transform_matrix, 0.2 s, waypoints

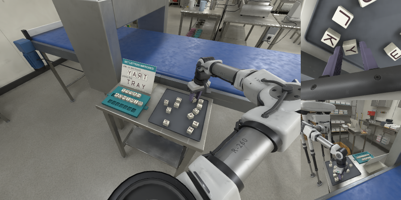R 787 -239 31, 1 0 -100, -39 92 -1, 35. Base. Head 2 46. Camera 251 2 559, 70 2 -72, 3 -100 0
matrix: -0.921 -0.390 0.013 0.787 -0.390 0.921 0.000 -0.239 -0.012 -0.005 -1.000 0.031; gripper: 0.035
base: 0.000 0.000 0.000
head: 0.031 0.799

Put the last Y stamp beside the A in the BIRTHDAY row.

matrix: -0.920 -0.391 0.014 0.787 -0.391 0.920 0.000 -0.239 -0.012 -0.006 -1.000 0.028
